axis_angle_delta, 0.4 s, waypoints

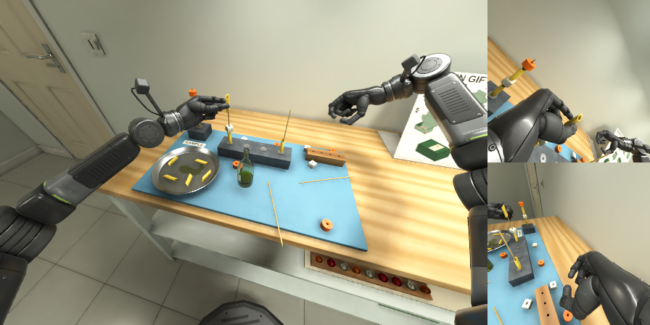R 594 -386 135, -20 51 -84, 93 38 1, 6, tips 18 32 107, 18 62 108, 6 44 74, -10 40 66, -21 39 60. L 627 -25 195, -4 -100 4, -100 4 4, 1, tips 15 -35 124, 16 -58 125, 7 -44 72, -9 -40 64, -21 -39 58. Base. Head -8 35. Camera 163 -14 408, 71 -11 -70, -14 -99 2

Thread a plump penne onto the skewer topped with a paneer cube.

right position: 0.0 0.0 0.0; gripper: 0.6; thumb: 0.0 0.0 0.0; index: 0.0 0.0 0.0; middle: 0.0 0.0 0.0; ring: 0.0 0.0 0.0; little: 0.0 0.0 0.0
left position: 0.0 0.0 -4.8; rotation: 0.57 -0.82 -0.02 0.8; gripper: 0.0; thumb: 0.0 -0.2 0.0; index: 0.0 0.2 0.0; middle: 0.0 0.0 0.0; ring: 0.0 0.0 0.0; little: 0.1 0.0 0.1
base: 0.0 0.0 0.0
